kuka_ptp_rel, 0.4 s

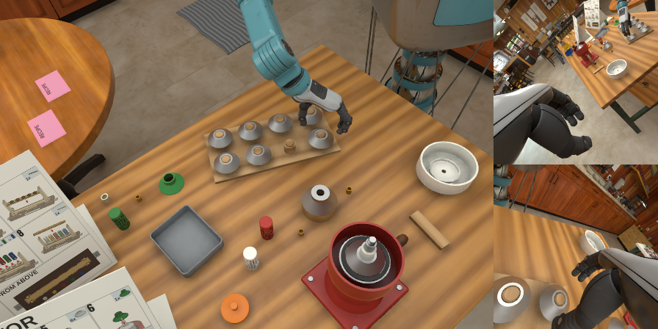R joints -30 54 30 111 94 -74 -68, 296 -414 79, 0 0 -100, 44 90 0, 71, tips 15 4 124, 24 89 125, 7 90 126. L joints 102 66 -79 104 110 -71 -22, 475 262 337, 0 0 -100, -50 87 0, 28, tips 15 -26 124, 24 -68 125, 6 -68 125. Torso joints 316. Base. Camera 863 -625 788, -57 2 -82, 17 98 -10

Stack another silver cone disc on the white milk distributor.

R: PTP_REL {A1 2.51, A2 -2.16, A3 -6.40, A4 -4.56, A5 -1.89, A6 3.12, A7 -4.94}
